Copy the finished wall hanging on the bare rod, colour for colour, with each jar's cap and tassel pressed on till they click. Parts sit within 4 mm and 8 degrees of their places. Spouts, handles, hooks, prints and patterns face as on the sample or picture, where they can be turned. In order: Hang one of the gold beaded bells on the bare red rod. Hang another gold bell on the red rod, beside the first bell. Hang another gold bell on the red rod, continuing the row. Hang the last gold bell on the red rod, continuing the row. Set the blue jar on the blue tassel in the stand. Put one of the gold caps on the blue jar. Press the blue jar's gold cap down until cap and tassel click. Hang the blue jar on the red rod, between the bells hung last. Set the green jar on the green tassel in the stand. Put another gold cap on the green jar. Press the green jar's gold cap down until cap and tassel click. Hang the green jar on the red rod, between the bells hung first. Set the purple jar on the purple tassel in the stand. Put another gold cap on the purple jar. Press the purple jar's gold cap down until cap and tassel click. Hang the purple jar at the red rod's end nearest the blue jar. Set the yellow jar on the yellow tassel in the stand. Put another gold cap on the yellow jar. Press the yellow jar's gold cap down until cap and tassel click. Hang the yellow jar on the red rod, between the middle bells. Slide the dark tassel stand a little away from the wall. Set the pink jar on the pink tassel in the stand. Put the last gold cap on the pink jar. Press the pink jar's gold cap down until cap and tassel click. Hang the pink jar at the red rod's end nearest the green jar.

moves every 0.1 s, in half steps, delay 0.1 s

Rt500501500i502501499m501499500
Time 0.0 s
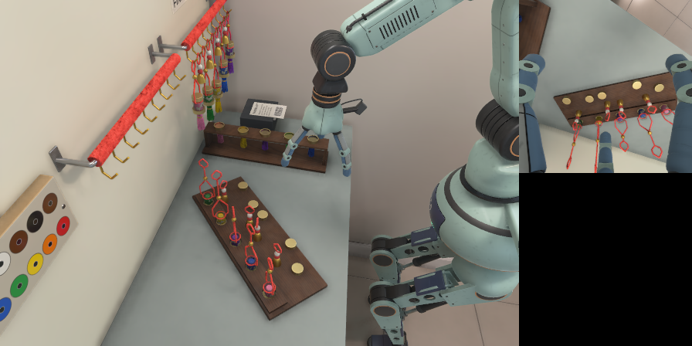C544 R536644417501600500478501403142t500418647i571541647m429541647e612540425

Rt500502500i514508492m505497501
Rt500521506i518510489m520489506
Rt500529507i518510488m520489505
Rt500529506i514508488m520489504
Rt500523502i511506489m520488501
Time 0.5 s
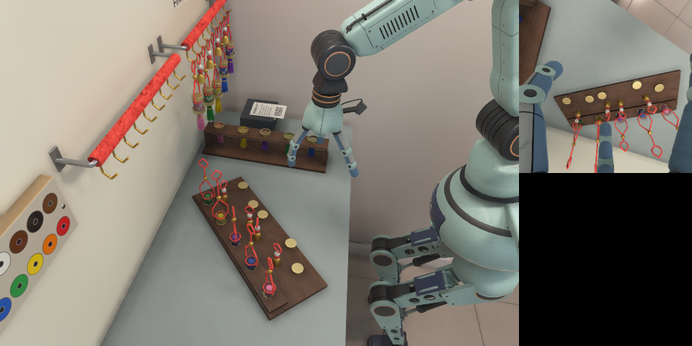C544 R536644417501600500478501403133t500441653i589551636m447531652e612540425

Rt500515500m520488500
Rt500510499m517490499
Rt500507498m513493497
Rt500507498m509495497
Rt500507497m507496496
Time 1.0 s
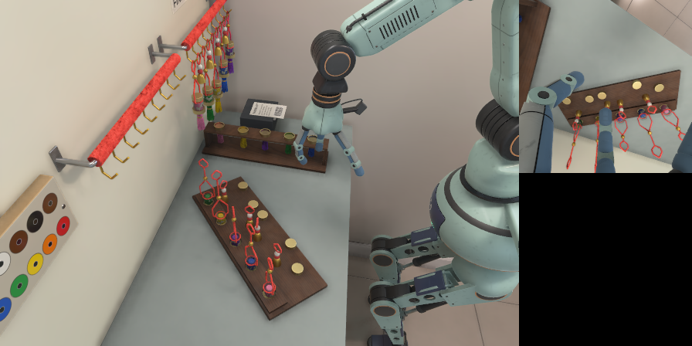C544 R536644417501600500478501403105t500463653i597555627m472516651e612540425

Rt500508496m505497496
Rt500508495
Rt500506497m502499499
R494502506502504504500
R486504517507510508500
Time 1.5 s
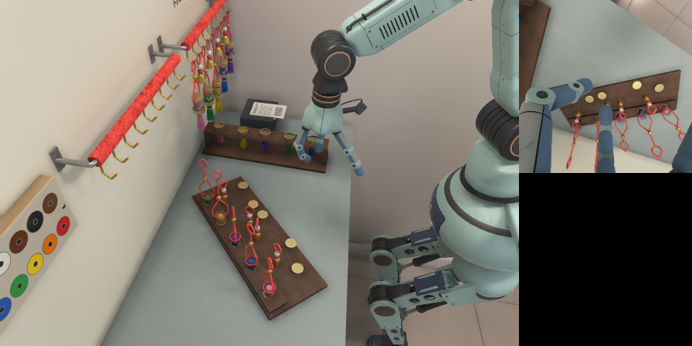C544 R536644417500600501477501403092t500474647i597555627m478513646e612540425

R475508530509516513500
R465510540512522518500
R458508544512524523500
R455506543513524527500
R456504540509524529500
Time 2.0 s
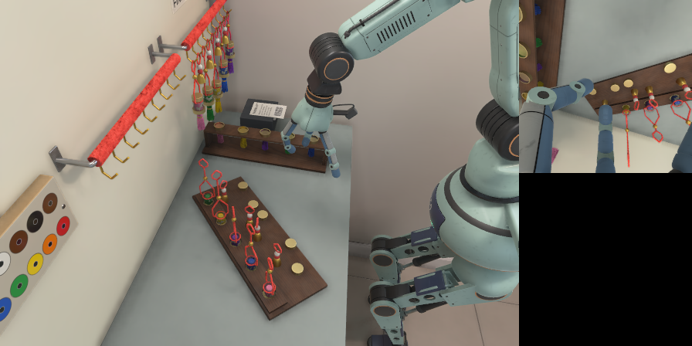C544 R527646427486598511460505409091t500475647i597555627m479512647e611540425

R454502537507524530500
R453500535504522532500
R454498528501520531500
R453496523497520531500
R452494517493518533500
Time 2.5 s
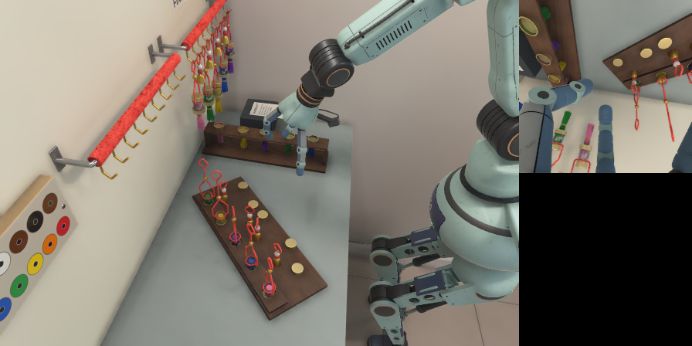C544 R513646436462590520441493419091t500475647i597555627m479512647e609541426

R456494510489514534500
R458494502484512534500
R464496492480510529500
R468498483474506528500
R474498478469504523500
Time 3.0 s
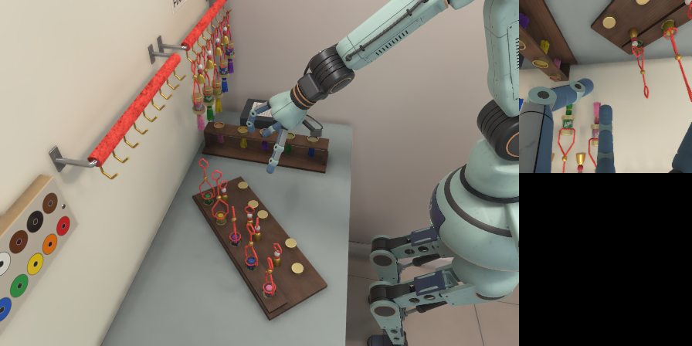C544 R501645436440578514438464430091t500475647i597555627m479512647e607541427

R482500471467502518500
R489502467466500514500
R498506462465498507500
R506510460464496501500
R514514458462496498500
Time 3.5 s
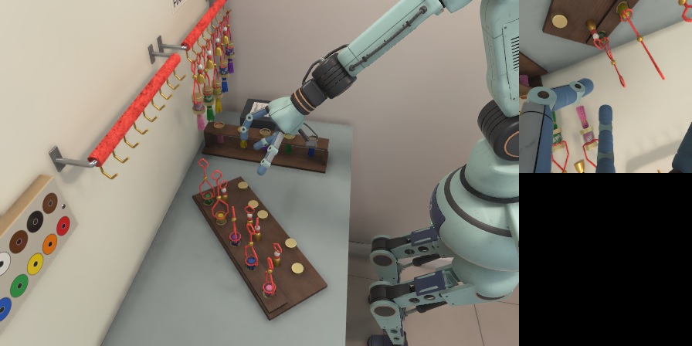C544 R497645427430571491443437447091t500475647i597555627m479512647e606542428

R520514457463496495500
R526514456463494491500
R532514458465494485500
R537514459465494482500
R541516462469494480500
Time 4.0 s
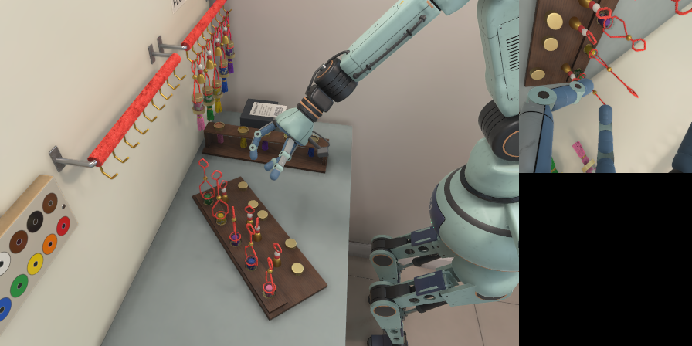C544 R505649414437569464439428468091t500475647i597555627m479512647e605543429

R544516464470496478500
R548514467471496477500
R552514470474494473500
R552514474475494470500
R555512475477496469500
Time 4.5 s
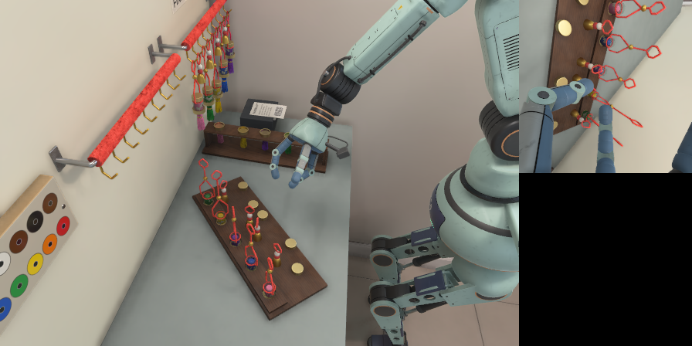C544 R518653404454569444424437484091t500475647i597555627m479512647e604544431

R557510478478496469500
R557508480480496468500
R553508485484496470500
R542506489489496476500
R528504494493498483500
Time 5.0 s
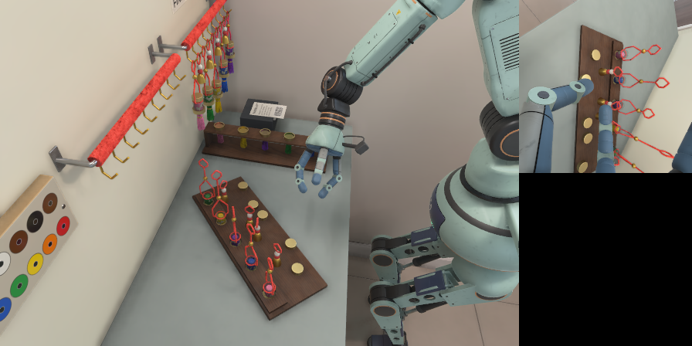C544 R534655399476567430409459492091t500475647i597555627m479512647e603544432

hold
R502500499
hold
R500500500
R499504498498502501500
R494510494496506502500
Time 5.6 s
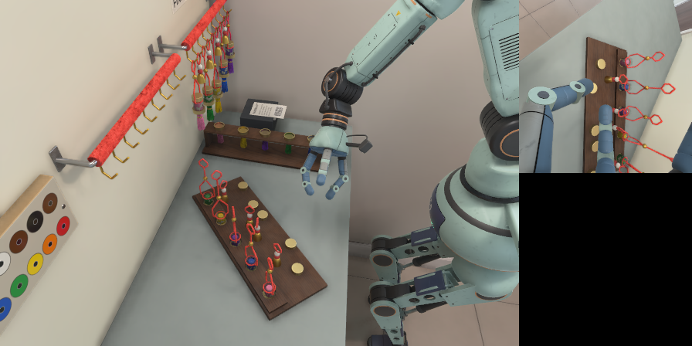C544 R537655398479567429407463492091t500475647i597555627m479512647e602545432

R489520488491512505500
R481534478484520509500
R477542474481526511500
R473548471480528513500
R473548471480530513500
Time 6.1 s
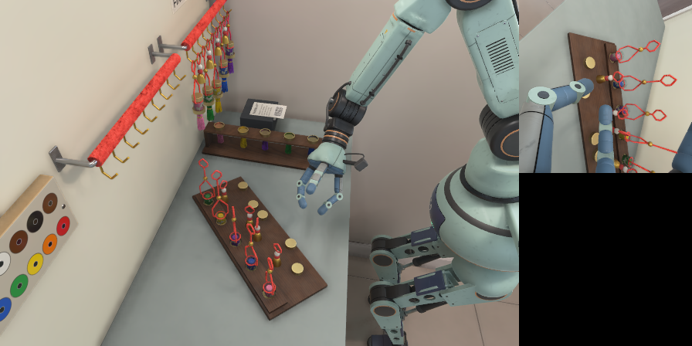C544 R532663392463556426410457513091t500475647i597555627m479512647e595549433

R473550471480530513500
R473550471480530513500
R474546473480530513500
R478540476482526512500
R486530483487518509500
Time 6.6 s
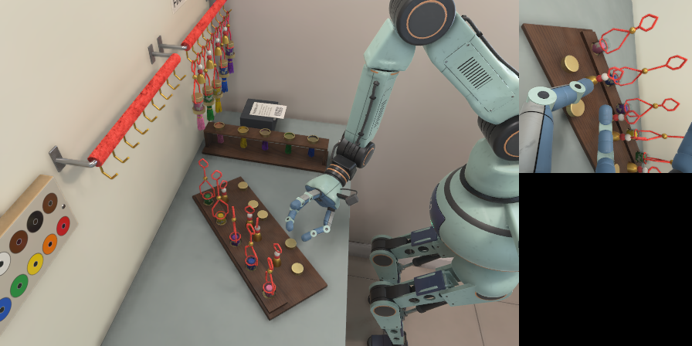C544 R524676385438537431423453544091t500475647i597555627m479512647e577565430

R493516490493510504500
R496506497496504502500
R499502498
hold
hold
